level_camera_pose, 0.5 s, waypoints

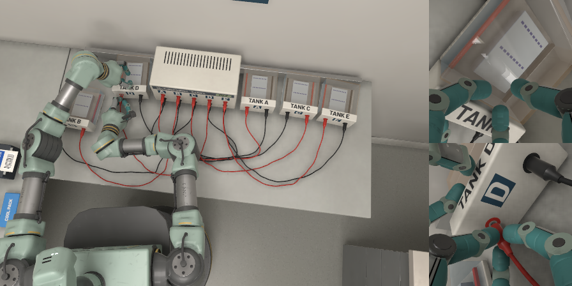R -367 1197 474, 2 46 89, -2 89 -46, 9, tips 0 -10 145, 12 5 145, -13 8 146. L -340 1155 552, 28 92 26, 25 -34 91, 22, tips 0 20 147, 16 -10 146, -16 -10 146. Base. Camera 1242, 0 97 25, 100 0 0
R408799369502546589498589454009t500500500i500500500m500500500 L415789388528592526525466591022t500500500i500500500m500500500 B500500500

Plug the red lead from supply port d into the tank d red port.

R408799366504542591498591458005t500501499i495499497m505496496 L415792388528593526526467591043t500501500i516492505m494486503
